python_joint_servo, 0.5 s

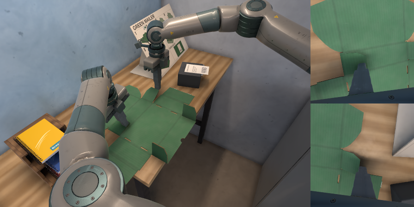R joints 105 29 -113 68 -73 80 -146, 748 -267 46, 0 -1 -100, 0 -100 1, 0. L joints 91 10 -92 59 -78 78 -132, 747 -22 22, 0 -26 -97, 0 -97 26, 0. Torso joints 614. Base. Camera 353 309 574, 43 -60 -67, -83 -56 -3
right.servo_j([1.824, 0.514, -1.981, 1.178, -1.266, 1.400, -2.545])
right.gripper.move(0.000)
left.servo_j([1.596, 0.167, -1.611, 1.023, -1.360, 1.353, -2.303])
left.gripper.move(0.000)
torso.move(0.614)
base.move(0.000, 0.000, 0.000)

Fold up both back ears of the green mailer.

right.servo_j([1.782, 0.458, -1.878, 1.164, -1.138, 1.324, -2.511])
left.servo_j([1.586, 0.160, -1.613, 1.011, -1.362, 1.346, -2.311])
torso.move(0.613)
base.move(0.000, 0.000, 0.001)
